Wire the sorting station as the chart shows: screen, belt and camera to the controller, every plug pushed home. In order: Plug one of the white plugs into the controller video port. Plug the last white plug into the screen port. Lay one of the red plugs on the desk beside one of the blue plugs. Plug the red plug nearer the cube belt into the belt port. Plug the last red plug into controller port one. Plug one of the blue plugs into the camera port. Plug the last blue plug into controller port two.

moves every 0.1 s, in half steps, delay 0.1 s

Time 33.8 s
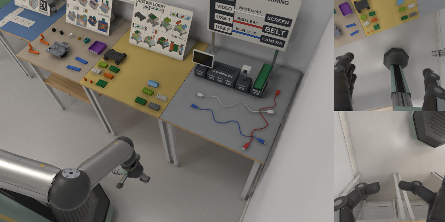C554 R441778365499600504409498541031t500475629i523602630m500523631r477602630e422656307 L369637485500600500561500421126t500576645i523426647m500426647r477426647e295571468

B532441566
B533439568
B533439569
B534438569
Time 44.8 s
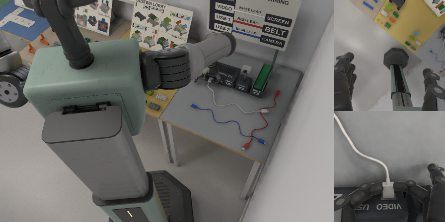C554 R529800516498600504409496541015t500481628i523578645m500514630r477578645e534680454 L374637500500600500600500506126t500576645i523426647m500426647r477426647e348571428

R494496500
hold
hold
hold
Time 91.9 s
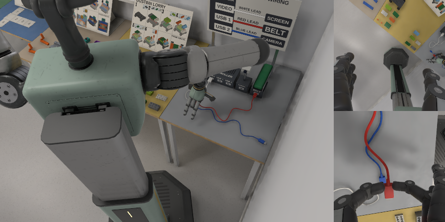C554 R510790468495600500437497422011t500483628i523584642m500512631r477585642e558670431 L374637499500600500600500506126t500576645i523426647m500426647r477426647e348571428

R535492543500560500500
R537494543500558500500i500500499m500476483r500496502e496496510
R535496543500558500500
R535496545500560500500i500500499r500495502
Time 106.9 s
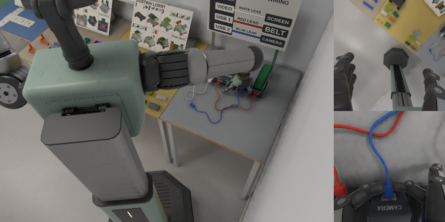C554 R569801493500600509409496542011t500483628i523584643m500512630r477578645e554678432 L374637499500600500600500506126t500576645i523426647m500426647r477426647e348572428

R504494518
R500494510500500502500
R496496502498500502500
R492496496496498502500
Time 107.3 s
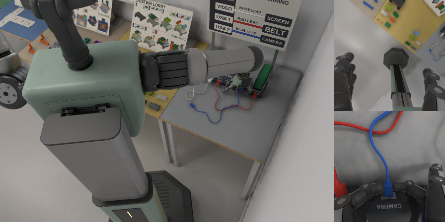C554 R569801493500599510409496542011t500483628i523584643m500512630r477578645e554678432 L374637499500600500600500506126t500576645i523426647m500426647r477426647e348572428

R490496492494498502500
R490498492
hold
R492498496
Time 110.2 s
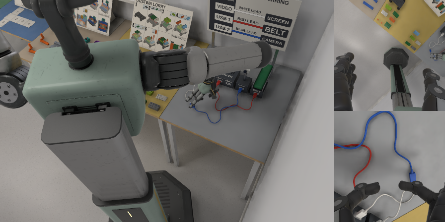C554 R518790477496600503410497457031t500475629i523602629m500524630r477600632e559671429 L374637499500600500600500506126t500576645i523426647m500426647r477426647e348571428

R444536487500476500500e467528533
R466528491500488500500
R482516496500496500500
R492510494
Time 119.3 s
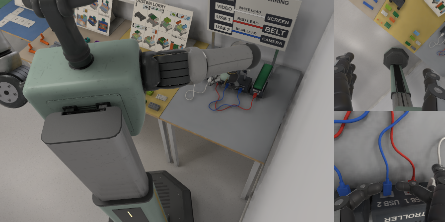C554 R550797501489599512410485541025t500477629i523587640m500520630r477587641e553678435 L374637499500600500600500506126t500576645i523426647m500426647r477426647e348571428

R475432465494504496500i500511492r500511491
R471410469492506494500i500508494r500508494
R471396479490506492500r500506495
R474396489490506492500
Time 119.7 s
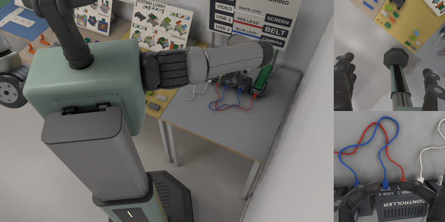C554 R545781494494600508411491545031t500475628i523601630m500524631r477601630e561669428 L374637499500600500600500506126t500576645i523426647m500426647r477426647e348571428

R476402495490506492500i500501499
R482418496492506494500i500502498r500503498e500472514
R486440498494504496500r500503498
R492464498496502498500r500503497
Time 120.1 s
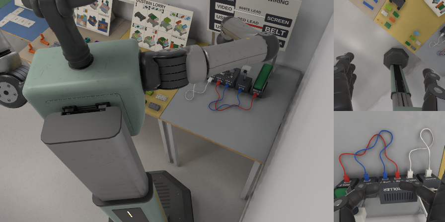C554 R541760493500600502413499549031t500475629i523601631m500524631r477602630e563660427 L374637499500600500600500506126t500576645i523426647m500426647r477426647e348571428

R496482498
hold
Rr500503497
hold
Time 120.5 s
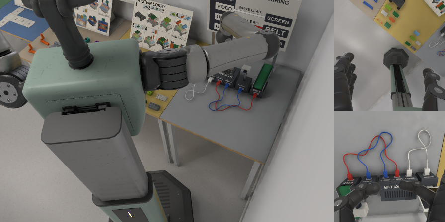C554 R540758493500600501413499549031t500475629i523601631m500524631r477600632e563660428 L374637499500600500600500506126t500576645i523426647m500426647r477426647e348571428

hold
hold
R496498498
hold
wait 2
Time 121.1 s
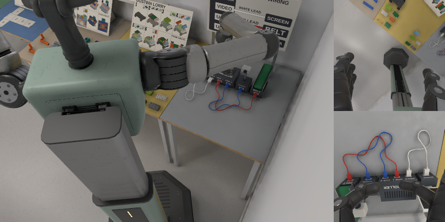C554 R540758493500600501413499549031t500475629i523601631m500524631r477600631e563660428 L374637499500600500600500506126t500576645i523426647m500426647r477426647e348571428

hold
hold
hold
R498496498
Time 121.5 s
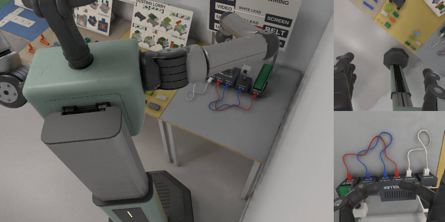C554 R540758493500600501413499549031t500475629i523601631m500524631r477600631e563660428 L374637499500600500600500506126t500576645i523426647m500426647r477426647e348571428

hold
hold
hold
hold
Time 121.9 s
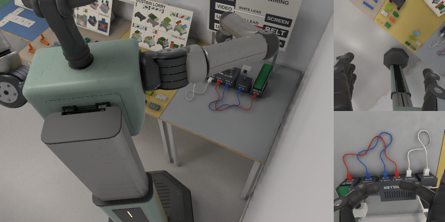C554 R540758493500600501413499549031t500475629i523601631m500524631r477601631e563660428 L374637499500600500600500506126t500576645i523426647m500426647r477426647e348571428

done
